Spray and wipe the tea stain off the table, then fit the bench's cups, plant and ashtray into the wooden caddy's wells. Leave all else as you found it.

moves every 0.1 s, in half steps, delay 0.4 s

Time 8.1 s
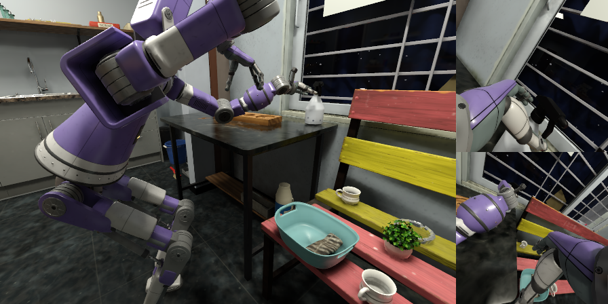C519 R515504454500600500599500511096t515488623i521606624m504606625r487607622e515460379 L609515533594534503498514401080t515501625i521406625m504406625r488405622e494532506

Lt500498500i500503500m500503500r500503500
Lt500496500i500505500m500505500r500505500
Lt500496500i500505500m500505500r500505500
Lt500496500i500505500m500505500r500505500
Lt500496500i500505500m500505500r500505500
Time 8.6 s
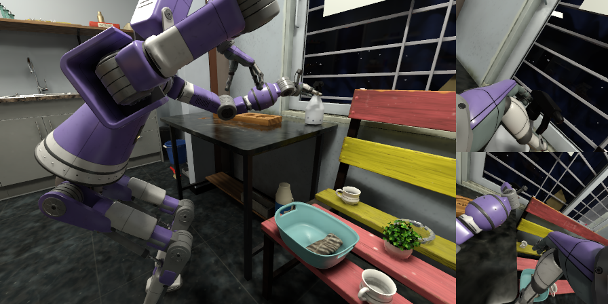C519 R515504454500600500599500511096t515488623i521606624m504606625r487607622e515460379 L614517533594534503498514401080t515501625i521406625m504406625r488405622e497529504

Lt500496500i500505500m500505500r500505500
Lt500496500i500501500m500505500r500505500
Lt500496500i500499500m500505500r500505500
Lt500496500m500505500r500505500
Lt500498500i500503500m500501500
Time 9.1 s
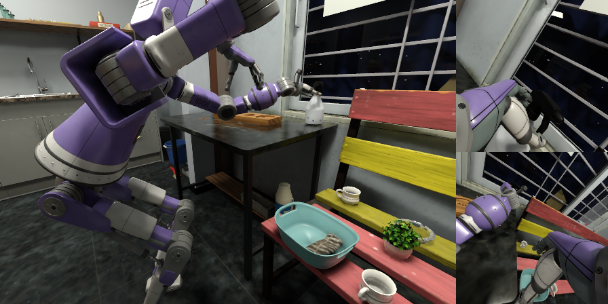C519 R515504454500600500599500511096t515488623i521606624m504606625r487607622e515460379 L614517533594534503498514401066t515495625i521413625m504414625r488413622e497529504

Lt500494500i500505500m500502500
Lt500490500i500507500m500503499
Li500506500
Lt500490499i500507500m500505499r500501500
hold
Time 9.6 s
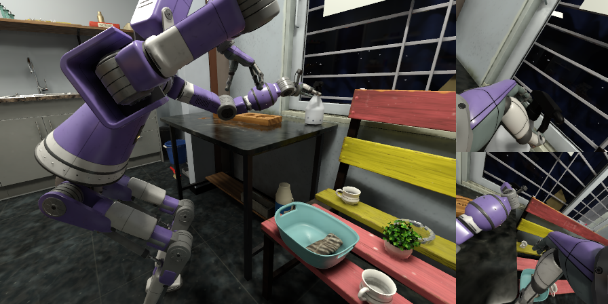C519 R515504454500600500599500511096t515488623i521606624m504606625r487607622e515460379 L614517533594534503498514401062t515492625i521413625m504417626r488420622e497529504

hold
Lt501491500
L496496502
L473482514
L448464526
L429448535
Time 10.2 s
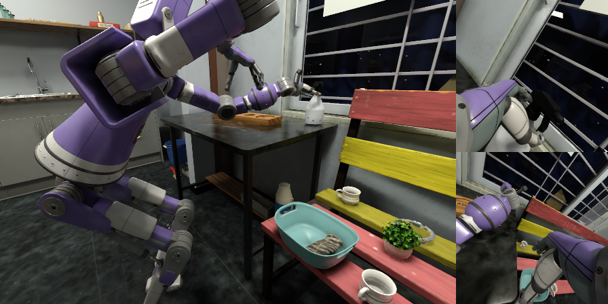C519 R515504454500600500599500511096t515488623i521606624m504606625r487607622e515460379 L614517533594534503498514401060t515491624i521414625m504417625r488421622e497529504

L417440540
L413444542502498500500e452512557
L411452544504496500500t502490500i499503500e450508557
L407462543504492502500e446510550
L405474543504488502500e447510544
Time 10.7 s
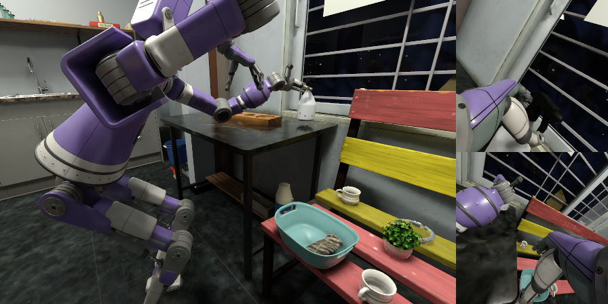C519 R515504454500600500599500512096t515488623i521606624m504606625r487607622e515460379 L602509539594534503498513401059t514491624i521417625m503418625r488421622e491533511

L403484545506484504500e441512542
L405494545508482505500e439512538
L402496547508482505500e437512538
L402496547508482505500e433508535
L405496545510482505500e434504531
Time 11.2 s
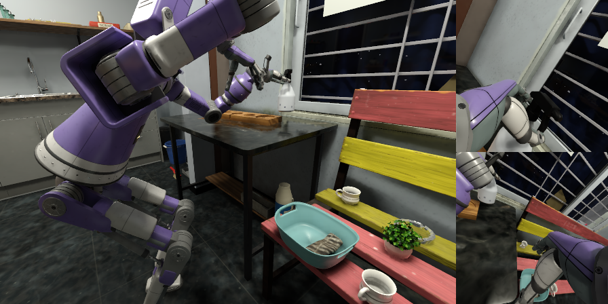C519 R515504454500600500599500511096t515488623i521606624m504606625r487607622e515460379 L576499551593535511505517402059t515491625i521416626m503417625r488421622e477536525

L400496547510480505500e430502529
L400498547508480505500e430502525
L400496547508480505500e430502521
L400496547508480505500t500490499e431504515
L402496547508480505500e431506507
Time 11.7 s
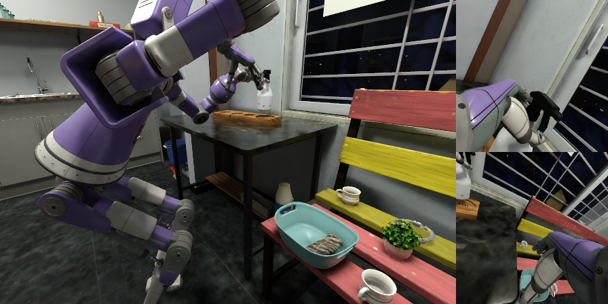C519 R515504454500600500599500511096t515488623i521606624m504606625r487607622e515460379 L550499563588538528520525405059t516491625i521416626m503417625r488421622e460539534

L402498549510480507500
L400498549510480507500
L400498547508480505500
L400496547508478505500e445520484
L405498545510480505500t499492500e447516482
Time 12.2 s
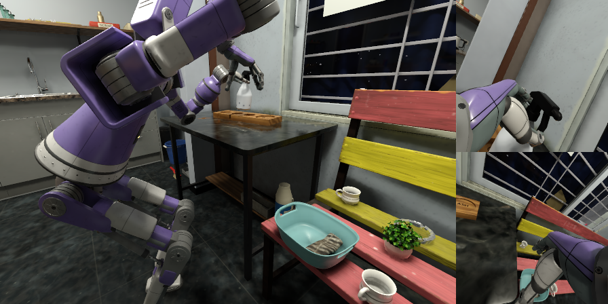C519 R515504454500600500599500511096t515488623i521606624m504606625r487607622e515460379 L523498576580539546535532412058t515490624i520416626m503417625r488421622e440540538

L404498547510480505500e449518478
L402498547508480505500e454518475
L403498545508480505500e458516473
L403500545510480507500e458516473
L405500545511482509500e458514473
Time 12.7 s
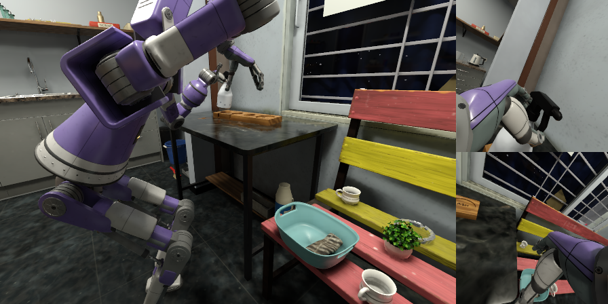C519 R515504454500600500599500512096t515488623i521606624m504606625r487607622e515460379 L496498589569539562547540422058t515490624i520416626m503418625r488421622e425545534

L407502543511482509500e458512471
L407504543511482509500e458510471
L407506543513482511500e458508469
L403510545515482515500e458508467
L407510543515484517500t498491500m501503500e462506469
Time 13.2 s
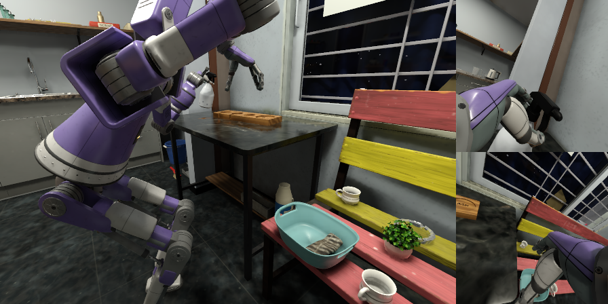C519 R515504454500600500599500512096t515488623i521606624m504606625r487607622e515460379 L468498602555537575557549435058t515491625i520417626m503418625r488421622e413550527

L405514545517486517500e464504469
L409514544519486519500e470504472
L405518543519486521500e476504474
L407518543519486521500t497491499e485504479
L407518545519486521500
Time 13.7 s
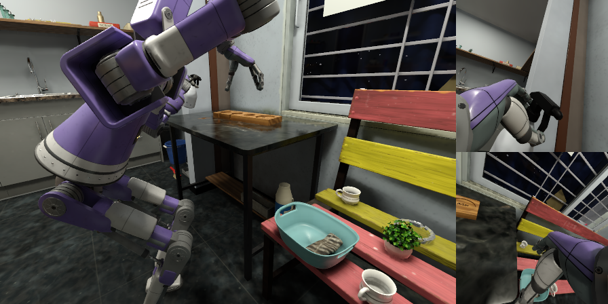C519 R515504454500600500599500512096t515488623i521606624m504606625r487607622e515460379 L442501614538533587559563450057t515490625i520417626m504419625r488421622e401552518

L409518544519486521500
L409518544518486523500
L419516538517488521500
L438514532515492517500
L465508518t496492499i502503500
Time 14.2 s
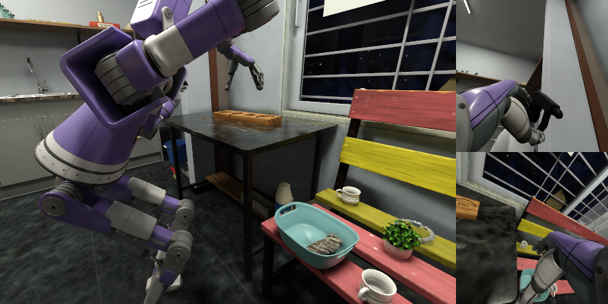C519 R515504454500600500599500511096t515488623i521606624m504606625r487607622e515460379 L415506627521524595550581469056t516489625i520418626m504419626r488421622e396552512

hold
L500496498
L500498498502498502500
hold
hold
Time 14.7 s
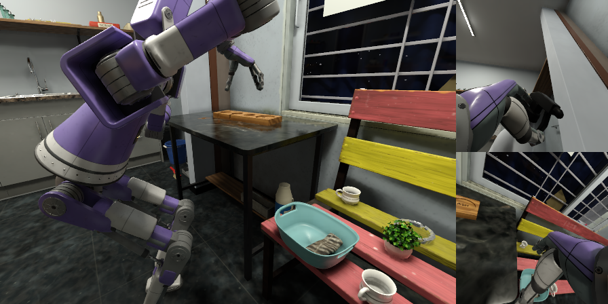C519 R515504454500600500599500511096t515488623i521606624m504606625r487607622e515460379 L398510635511515598541589481055t516489624i520418626m504420625r488421622e405555516

Lt495492499
hold
L502496498
L502494498
L500496498502500504500
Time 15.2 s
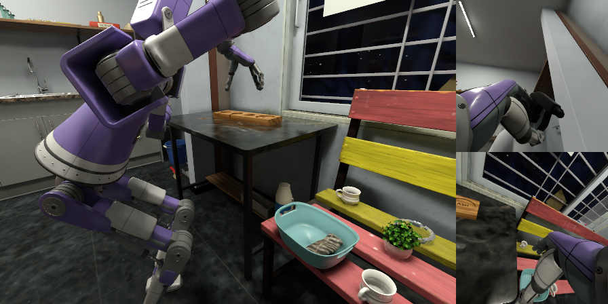C519 R515504454500600500599500511096t515488623i521606624m504606625r487607622e515460379 L398510635510515598541590482055t516489624i520418626m504420625r488421622e406556516

hold
hold
hold
Lt495489499i501503499m501502499
Lt496479497i501509499m501505499
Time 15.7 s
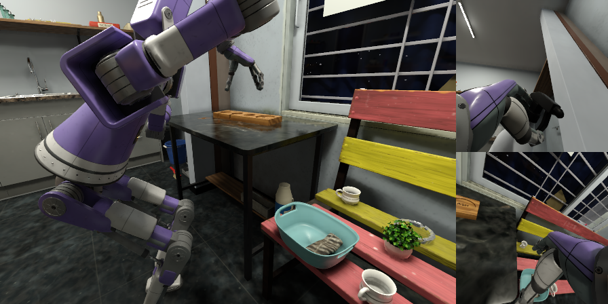C519 R515504454500600500599500511096t515488623i521606624m504606625r487607622e515460379 L398509635510515598540590482055t515489624i520418626m504420625r488421622e406555516

Lt498470494i501514498m500507498
Lm500507498
Lt500472493i501520497m500513498r500505500
Lr500508500
Lt500472493i500520496
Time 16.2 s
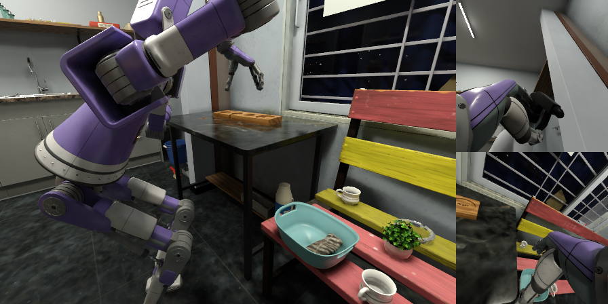C519 R515504454500600500599500511096t515488623i521606624m504606625r487607622e515460379 L398509635510515598540590482049t514484624i520420625m505422625r488421622e406555516

Lt500470492i500518496
hold
hold
hold
hold
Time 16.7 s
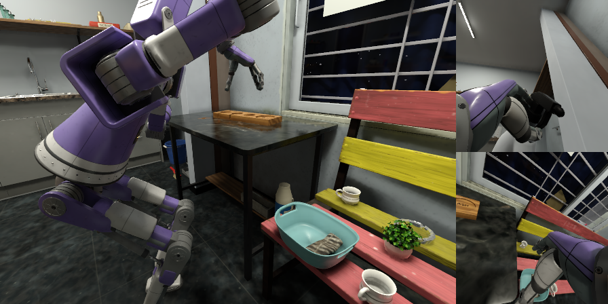C519 R515504454500600500599500511096t515488623i521606624m504606625r487607622e515460379 L398509635510515598540590482044t514483624i521423625m504425625r488429622e406555516

hold
hold
hold
hold
L529492486498506500500t499475494i500514497m500508498
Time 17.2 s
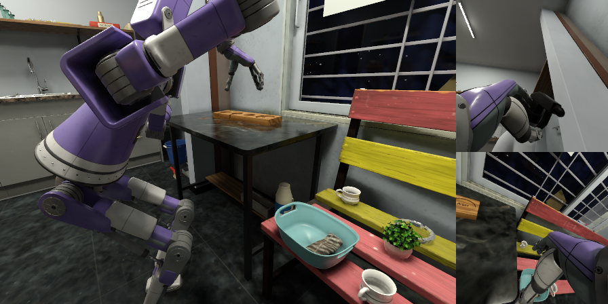C519 R515504454500600500599500511096t515488623i521606624m504606625r487607622e515460379 L398509635510515598540590482044t514483624i521423625m504425625r488429622e406555516

L560488472494512498500t499479496i500512498m500507498
L583486464490514495500t499482497i501510499m500506499
L589488462488516493500t498484497i501509499e455484485
L593486461490518495500t498485498i501508499m501505499e463482491
L593486461490516495500t498486498m501504499e474484500
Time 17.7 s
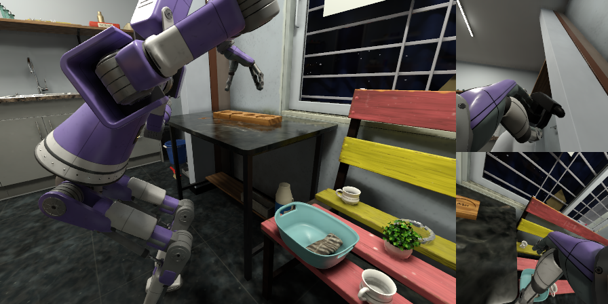C519 R515504454500600500599500511096t515488623i521606624m504606625r487607622e515460379 L402508633513516598540589480045t514483624i520423625m504425625r488429622e404555515

L595486459488518495500t497487498i501507499
L595486461488518495500i501506499
L593484461490518495500t497487498
L593484461490516493500
L593486463490516493500t498488498e514490527
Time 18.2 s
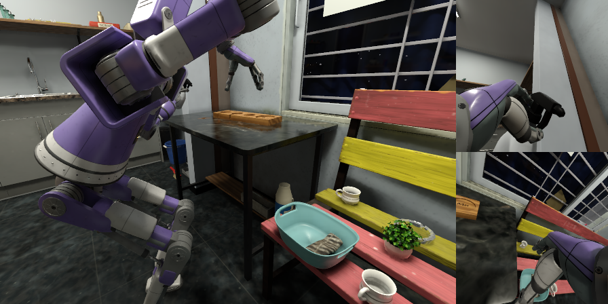C519 R515504454500600500599500511096t515488623i521606624m504606625r487607622e515460379 L428506622528525593542583465046t515485624i521423626m504425625r488429622e394552511

L593486463490518495500e516486531
L593486461490518495500i501505499e524488534
L591484460488518495500m500503499e529488536
L591486462488516495500e535486539
L591488460490516493500e539486539
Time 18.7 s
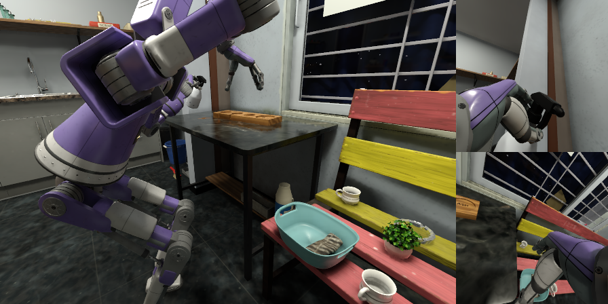C519 R515504454500600500599500511096t515488623i521606624m504606625r487607622e514460379 L455503612544532584541576449046t514485624i521423625m504425625r488429622e396549517

L591488458490518493500e541484537
L591488460490518495500e543482537
L593488459490516493500e547478537
L591492458490516493500t500488499m500505499e550476536
L591492456490516493500e550474534
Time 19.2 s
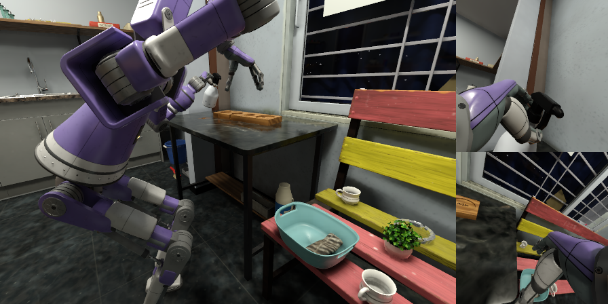C519 R515504454500600500599500511096t515488623i521606624m504606625r487607622e515460379 L481500601559537572537567435047t514485624i521422625m504424626r488429622e405546527

L589494456490516495500e550472532
L592494454490516495500t501487499e554468530
L590496454490516495500e552468528
L592494452490516493500e556468524
L590496454490516493500e559472518
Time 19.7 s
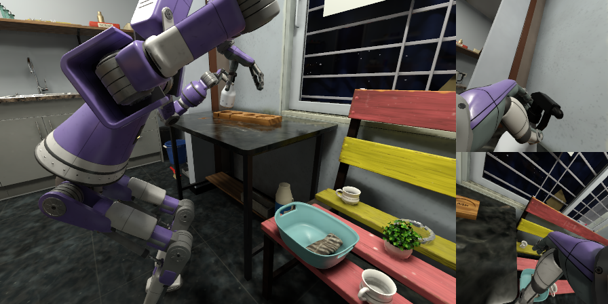C519 R515504454500600500599500511096t515488623i521606624m504606625r487607622e515460379 L507498589571539558530558424049t513487624i521422625m504424626r488429622e418540537

L588498452490516493500e561478510
L588500452490516493500e566488501
L590500450490516493500e573500489
L590502450488516493500t502486498i500506499e578512478
L590502448488516493500e578516470
